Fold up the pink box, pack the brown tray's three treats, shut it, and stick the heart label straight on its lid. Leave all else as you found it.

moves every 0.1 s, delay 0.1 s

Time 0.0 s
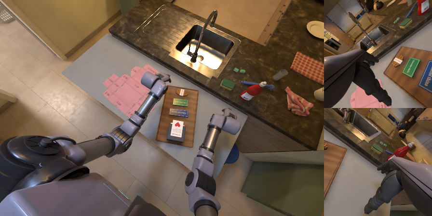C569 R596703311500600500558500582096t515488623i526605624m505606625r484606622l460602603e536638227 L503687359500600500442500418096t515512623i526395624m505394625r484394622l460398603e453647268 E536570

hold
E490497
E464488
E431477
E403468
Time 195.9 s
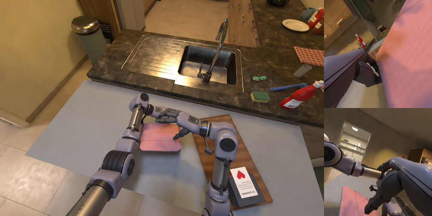C557 R504628306428569503440436548096t515488623i526606624m505606626r484606622l460602603e549651226 L508679337536593490407536504036t517460624i521449623m505369618r482373613l457384592e462622270 E500558

Li500504498
Li500506497
R499502498 Li500504498
R499513491
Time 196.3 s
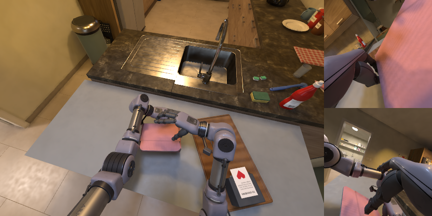C557 R504628306428570504440436548096t515488623i526606624m505606626r484606622l460602603e546651225 L508679337536593491407536504036t517460624i521450622m505369618r482373613l457384592e462623269 E500558

R500525483 Li500503499
R500532479
R499534481
R499534486
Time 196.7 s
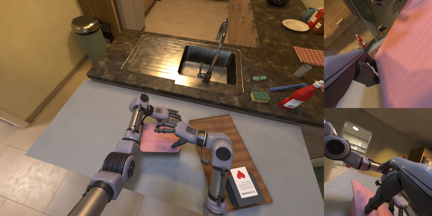C557 R504639299428569504440436548096t514488623i526606624m505606626r484606622l460602603e546653216 L508679337536593490407536504036t517460624i521449623m505369618r482373613l457384592e462623269 E500558

R500534490
R500533492t501500500
R500532493t501499500
R500529496
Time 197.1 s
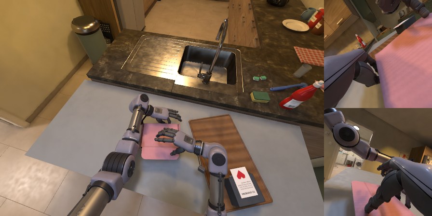C557 R504654295428570504440436548096t515489623i526606624m505606626r484606622l460602603e548654206 L508679337536593491407536504036t517460624i521449623m505369618r482373613l457384592e462623269 E500558

R500526498
R500520502
R499518503t497498499
R499511500t495498499
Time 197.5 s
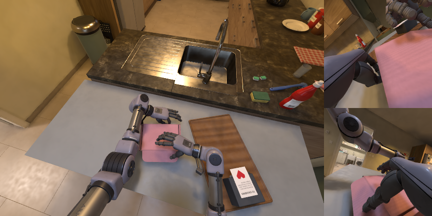C557 R504664294428570503440436548096t520488623i526606624m505606626r484606622l460602603e549654203 L508679337536593491407536504036t517460624i521449623m505369618r482373613l457384592e462623269 E500558

R499504493t493499499
R499497485t493499500
R499492479
R499484477
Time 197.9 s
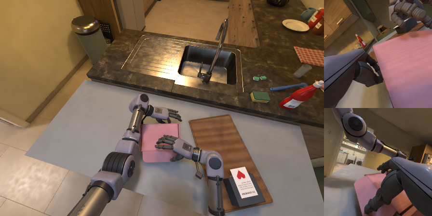C557 R504665290428570503440436548096t514487623i526606624m505606626r484606622l460602603e549654200 L508679337536593491407536504036t517460624i521449623m505369618r482373613l457384592e462623269 E500558

R500479478499499501500
R500478487495494503500t501501500 Li500504498
R501480496492489505500t502501501 Li499507497
R502483503490487505500 Li499510495
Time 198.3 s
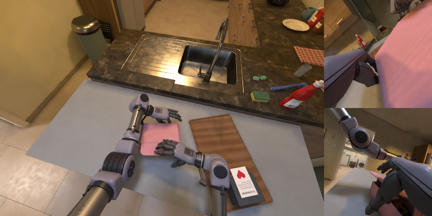C557 R503656282427568496439437548096t513488623i526606624m505606626r484606622l460602603e549653194 L508679337536593490407536504036t517460624i521449622m505369618r482373613l457384592e462623269 E500558

R502486505489487505500t502500500 Li499508496
R501487505489487506500 Li500504498
R501488505490488505500 Li500502499
R501493504494493503500 Li500502499
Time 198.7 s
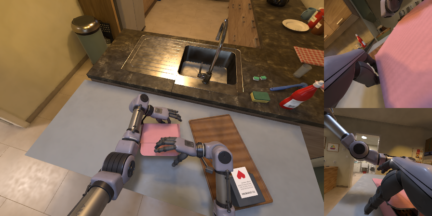C557 R504650283425559471435439545096t515487623i526606624m505606626r484606622l460602603e556654207 L508679337536593491407536504036t517461624i521451622m505369618r482373613l457384592e462623269 E500558

R500498501498498501500
R500500499
hold
R500500502500500500500
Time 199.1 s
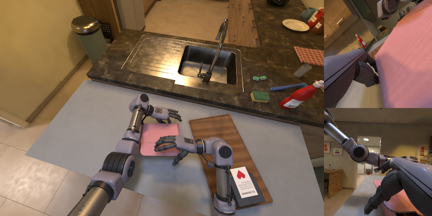C557 R504648283425557466434440545096t515487623i526606624m505606626r484606622l460602603e558654212 L508679337536593491407536504036t517460624i521450622m505369618r482373613l457384592e462623269 E500558

R500499506
R499498510
R499497512500499500500
R500498512
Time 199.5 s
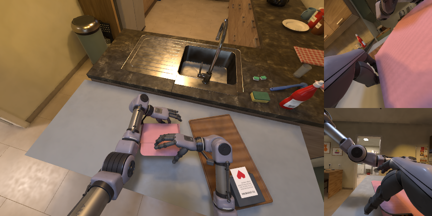C557 R504648286425557466434440545096t515487623i526606624m505606626r484606622l460602603e558654214 L508679337536593491407536504036t517460624i521450622m505369618r482373613l457384592e462623269 E500558

R500502511501500500500
R500506509502501499500
R500509507502502498500 Li500504498
R500510508503503498500t496501501 Li499507497
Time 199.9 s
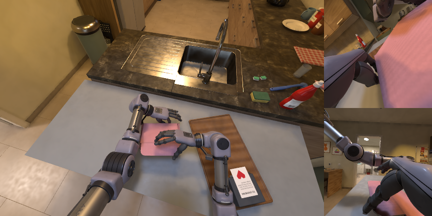C557 R504649290426558467433440544096t519486622i526606624m505606626r484606622l460602603e557653219 L508679337536593491407536504036t517460624i521450622m505369618r482373613l457384592e462623269 E500558

R501509510503505497500t494502501 Li499509496
R501506513503506497500t491503501 Li499511495
R500504514503506496500t490504501 Li499511494
R500503515504507496500t489505501 Li499511494
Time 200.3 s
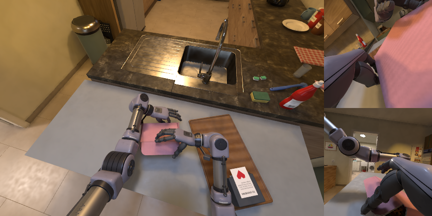C557 R505653295426562475434442548096t521485622i526606624m505606626r484606622l460602603e556653218 L508679337536593491407536504036t516462624i521453621m505369618r482373613l457384592e462622269 E500558

R500503515504506496500t489506501
R501505514504506496500t490506501 Li499509494
R500504514504505497500 Li499508495
R500504513504505497500 Li500506496
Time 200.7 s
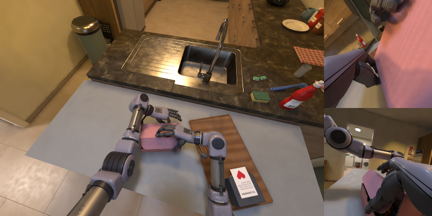C557 R505654301428568485436443552096t512488623i526606624m505606626r484606622l460602603e553653219 L508679337536593491407536504036t516463625i520454621m505369618r482373613l457384592e462623269 E500558

R501503514504505497500 Li500505497
R501502513504505497500t498502501 Li500504497
R501501508503503498500t499502500 Li500504498
R500500503t500502501
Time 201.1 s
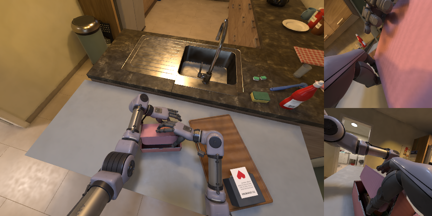C557 R505656307430571493437443554096t511488623i526606624m505606626r484606622l460602603e551653220 L508679337536593491407536504036t516462624i521453621m505369618r482373613l457384592e462623269 E500558

R500500501t501502501
Rt501502501 Li500505498
R500500500500500500500
R500500500t500501500
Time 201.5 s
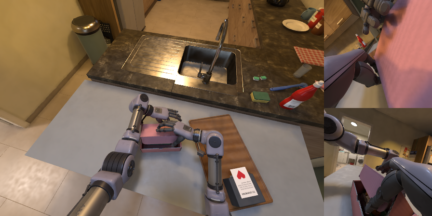C557 R505656307430571494438443554096t514489623i526606624m505606626r484606622l460602603e551653220 L508679337536593491407536504036t516462624i521452621m505369618r482373613l457384592e462623269 E500558

Li500506497
Rt499500500
Rt499499500 Li499507497
R500500500500498500500t500508501i500497501m500497500r500497500l500498501
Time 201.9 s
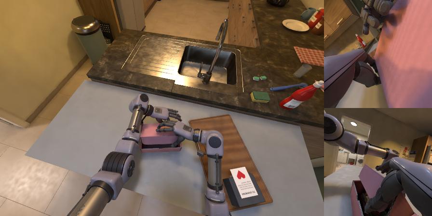C557 R505656307430571494438443554096t515489623i526606624m505606626r484606622l460602603e550653220 L508679337536593491407536504036t516462624i521452621m505369618r482373613l457384592e462623269 E500558

R499501499500496500500t500511501i499494501m500493500r501494500l501496502 Li499507496
R499501498500496500500t500513502i499491501m500491500r501491500l501493503
R499502498t499512501i499491500m500490500r501490500l501493503 Li500506496
R500503499501500499500i500501500m500490500r501490500 Li500505496
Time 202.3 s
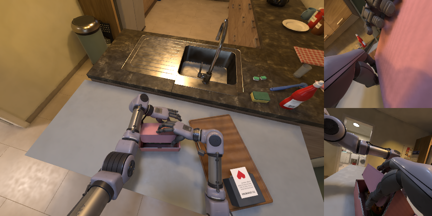C557 R505656307431571491435444552088t517496624i525600625m505598626r485598622l462596606e551652222 L508679337536593491407536504036t516462624i520453621m505369618r482373613l457384592e462623269 E500558

R501503499501501499500m500496500r500495500l501495503 Li500505497
R502503499500501499500t498503499m500501500r500495500l501494503
R502503498500501499500t498501500i500495501m500498500r500499500l501497501 Li500505498
R501503498500502499500t498515501i499487502m500493500
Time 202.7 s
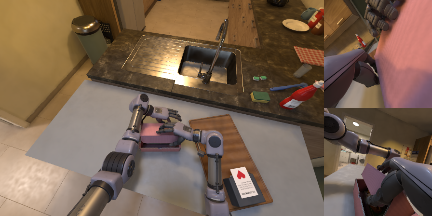C557 R505657306431572493436444552079t517504625i526601625m505594625r485590622l463591608e551653221 L508679337536593491407536504036t516462624i521452621m505369618r482373613l457384592e462623269 E500558

R501503499500502499500t499529498i499481502m500488499r500501500 Li500506498
R502502499500501499500t500534496i499480502m500488499
R502502499500501498500t500523495i499485500m500490499
R501503498t499516495i499481497m500487499r500497500l500500499 Li499507497
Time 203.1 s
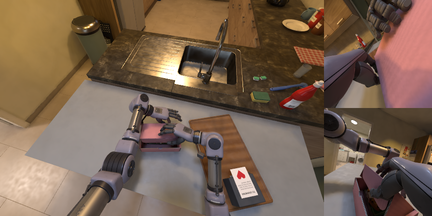C557 R506658306432573495436445554044t518527624i524588627m505584625r485590622l464586610e550653219 L508679337536593491407536504036t516462624i521452622m505369618r482373613l457384592e462623269 E500558

R501503498500501499500t498503498i499486497m500489499r501493500l501497499
R502503499500502499500t498498500i499491498r501490500l501495499 Li499507496
R502503499t498498501i500497500m500493500r501490500l502493499
R501502499500501499500t498497500i500501500m500495500r501490500l502492499 Li500505496
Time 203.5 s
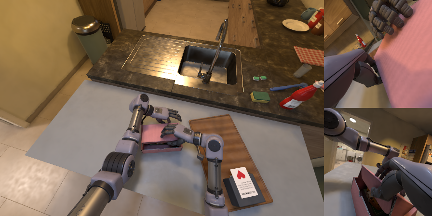C557 R506659305433574496437445556036t517526623i523577625m505577625r486581622l465580610e550653217 L508679337536593490407536504036t516462624i520453621m505369618r482373613l457384592e462623269 E500558

Rt498497500i501502500m500496500r501493500l501493500
Rt498497500i500501500m500498500
Rt498497500
Ri500501500 Li500505498
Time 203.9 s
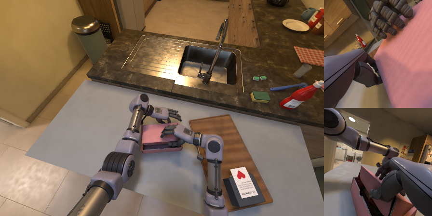C557 R506659305433574497437446556041t518521624i523579625m505576625r487573622l467573609e549653216 L508679337536593490407536504036t516462624i521452621m505369618r482373613l457384592e462623269 E500558

Rt497498500 Li500505499
hold
Ri499494501m500495500r500499500l499507500 Li499506498
Rt498501501i499492500m500490499l498508500
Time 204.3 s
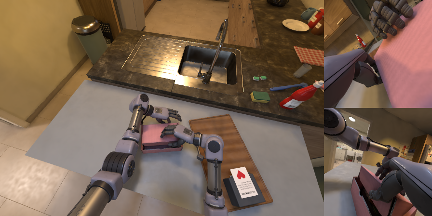C557 R506659305433574497437446556044t518519624i523580625m505576625r487573622l467572609e549653216 L508679337536593490407536504036t516462624i521452622m505369618r482373613l457384592e462623269 E500558

Rm500490499l499507500 Li499507497
Rt498503501m500489498l499504500 Li499507496
Rt498506500m500488497 Li500505496
Rt499509499m500487496 Li500503497
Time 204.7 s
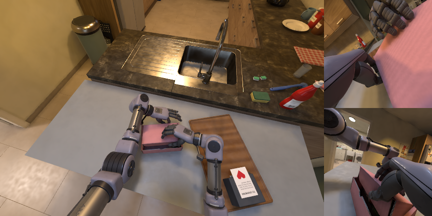C557 R506659305433574497437446556041t517516625i523572625m505573626r487572622l465581610e549653216 L508679337536593490407536504036t516462624i520453622m505369618r482373613l457384592e462623269 E500558

Rt499512497 Li500503497
hold
Li500505498
Li500505499
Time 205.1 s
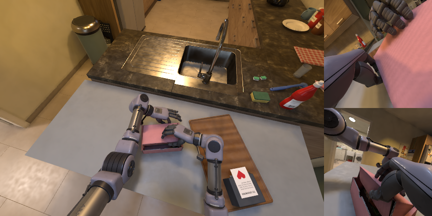C557 R506659305433574497438445556037t517519624i523572625m505571626r487572622l465582610e549653216 L508679337536593490407536504036t516461624i521452620m505369618r482373613l457384592e462623269 E500558

Li499506499
hold
Li499507497
Li499508496
R501504497499498499500
R501507494499497499500 Li500506496
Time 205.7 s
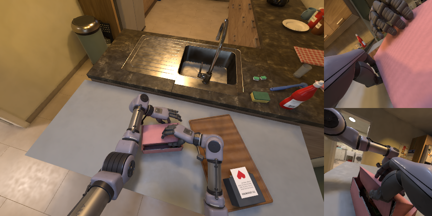C557 R506659305433574497438445556036t517520624i523572625m505571626r487572622l465582610e549653216 L508679337536593490407536504036t516462624i520453622m505369618r482373613l457384592e462623269 E500558

R501509491497496500500 Li500504497
R500510489494496500500 Li500501499
R500511489494497499500t498499500m500501499 Li500501500
R500513489497498500500 Li500501500
